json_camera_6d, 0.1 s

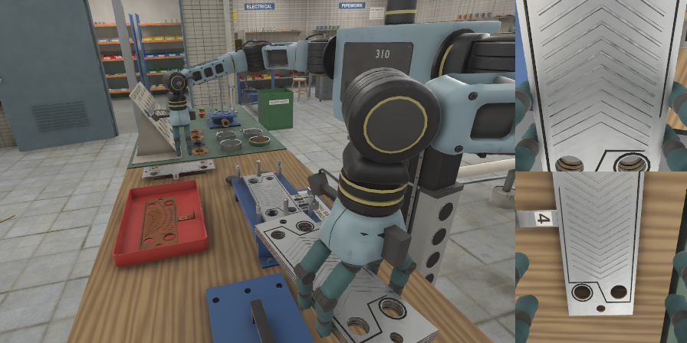R -261 -89 1054, 3 91 42, -25 -40 88, 104, tips 19 -60 131, 19 60 131, -19 59 131, -19 -59 132. L 109 147 352, 1 89 46, 91 -20 37, 83, tips 19 49 131, 19 -50 132, -19 -50 132, -19 50 132. Base. Camera 1291, -3 -91 -41
{"right": {"position": [-0.261, -0.089, 1.054], "rotation": [-0.969, 0.128, -0.211, -0.246, -0.397, 0.884], "gripper": 0.104, "thumb": [0.019, -0.060, 0.131], "index": [0.019, 0.060, 0.131], "middle": [-0.019, 0.059, 0.131], "ring": [-0.019, -0.059, 0.132]}, "left": {"position": [0.109, 0.147, 0.352], "rotation": [-0.422, -0.414, 0.807, 0.907, -0.202, 0.370], "gripper": 0.083, "thumb": [0.019, 0.049, 0.131], "index": [0.019, -0.050, 0.132], "middle": [-0.019, -0.050, 0.132], "ring": [-0.019, 0.050, 0.132]}, "base": [0.000, 0.000, 0.000]}

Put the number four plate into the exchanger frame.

{"right": {"position": [-0.261, -0.074, 1.061], "rotation": [-0.969, 0.129, -0.213, -0.247, -0.396, 0.884], "gripper": 0.103, "thumb": [0.019, -0.060, 0.131], "index": [0.019, 0.060, 0.131], "middle": [-0.019, 0.059, 0.131], "ring": [-0.019, -0.059, 0.132]}, "left": {"position": [0.109, 0.145, 0.352], "rotation": [-0.422, -0.421, 0.803, 0.907, -0.203, 0.370], "gripper": 0.068, "thumb": [0.019, 0.020, 0.129], "index": [0.019, -0.006, 0.125], "middle": [-0.019, -0.006, 0.125], "ring": [-0.019, 0.006, 0.125]}, "base": [0.000, 0.000, 0.000]}
